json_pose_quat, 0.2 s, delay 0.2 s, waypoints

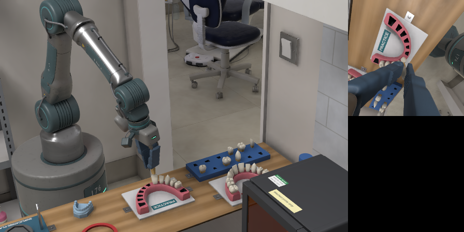R 485 -151 92, 8 15 -99, -90 43 -1, 8. Camera 1175 -1348 958, -40 80 -46, 90 43 -4
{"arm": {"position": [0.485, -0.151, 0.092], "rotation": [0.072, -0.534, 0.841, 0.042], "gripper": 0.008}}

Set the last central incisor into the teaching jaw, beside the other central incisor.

{"arm": {"position": [0.474, -0.169, 0.075], "rotation": [0.053, -0.541, 0.835, 0.080], "gripper": 0.000}}
